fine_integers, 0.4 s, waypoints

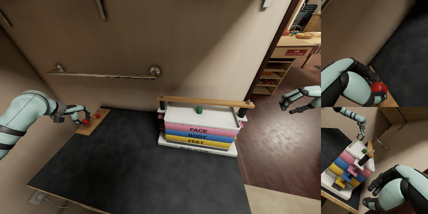R 623 -315 197, 5 34 -94, 21 91 35, 14, tips 13 26 105, 18 53 105, 3 53 105. L 517 485 105, 0 1 -100, -99 10 0, 17, tips 13 -24 104, 17 -54 105, 3 -54 105. Base. Head 14 24. Camera 232 23 488, 74 22 -64, 23 -97 -7
62293,-31521,19722,3464,30579,5497,1399,1312,2612,10452,1762,5264,10535,304,5279,10542,51709,48542,10451,-20977,23289,147,1708,1334,-2411,10440,1743,-5377,10492,326,-5381,10546,0,0,0,2424,4201

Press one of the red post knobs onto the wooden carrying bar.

62312,-31513,19728,3462,30578,5495,1433,1309,2618,10450,1765,5257,10536,282,5334,10472,51868,42745,14460,-20617,23774,76,235,1416,-3610,10142,1764,-4907,10378,384,-4969,10398,5,1,1,2398,4220
